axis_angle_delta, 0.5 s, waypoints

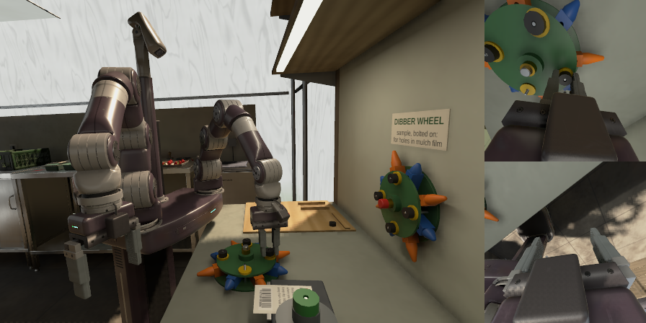R 230 -402 147, 1 0 -100, 0 -100 0, 94. L 424 -73 59, 0 0 -100, 85 53 0, 25. Base. Camera 634 -662 403, -43 89 -15, 90 43 -4

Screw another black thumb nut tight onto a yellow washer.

right position: 0.0 0.0 0.0
left position: -0.1 0.1 0.0; rotation: -0.02 0.00 -1.00 16.7; gripper: 0.0
base: 0.0 0.0 0.0
